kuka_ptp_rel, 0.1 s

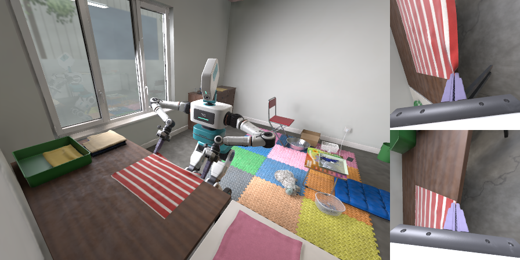R joints 104 53 -120 133 -141 68 5, 488 -203 776, 66 1 -76, -76 0 -66, 2. L joints 86 67 -100 135 -141 70 -11, 481 252 774, 64 0 -77, -77 -1 -64, 2. Torso joints 210. Base. Camera 1182 701 1478, -73 -55 -41, -61 79 3

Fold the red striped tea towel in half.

R: GRIP(0.1)
L: PTP_REL {A1 -0.07, A2 0.01, A3 -0.03, A4 0.03, A5 -0.14, A6 -0.04, A7 0.07}
L: GRIP(4.5)
